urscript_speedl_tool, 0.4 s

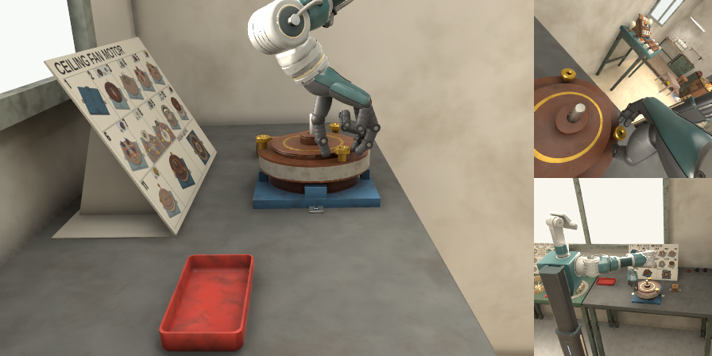R 114 235 781, 0 100 0, 98 0 21, 39, tips 16 20 124, 24 73 126, 6 74 125, -10 40 60, -22 40 55. Base. Camera 332, -1 34 94, 100 4 0

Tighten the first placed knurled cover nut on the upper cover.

speedl(in_tool([0.022, 0.006, -0.056, 0.00, 0.00, 0.08]), a=5)
rq_move(152)
set_thumb([0.000, 0.000, 0.000])
set_index([0.000, 0.000, 0.000])
set_middle([0.000, -0.002, 0.000])
set_ring([0.000, 0.000, 0.008])
set_little([0.000, 0.000, 0.007])
set_base([0.000, 0.000, 0.000])
